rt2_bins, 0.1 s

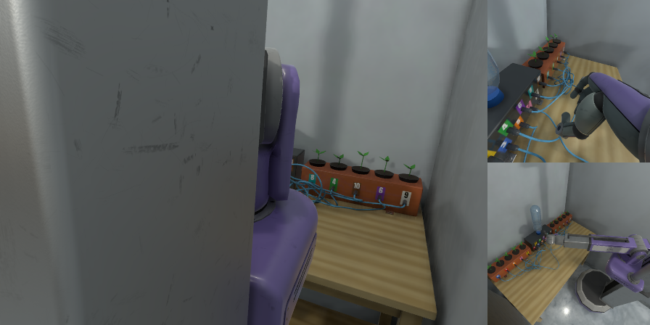R 688 197 177, 45 -5 -89, -15 -99 -3, 16, tips 17 23 104, 17 72 105, 6 36 87, -9 32 79, -18 32 70. Base. Camera -294 -174 444, 89 35 -30, 38 -92 5

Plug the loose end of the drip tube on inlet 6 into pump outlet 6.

1 128 128 128 128 128 128 212 128 128 128 128 128 128 128 128 128 128 128 128 128 128 128 128 128 128
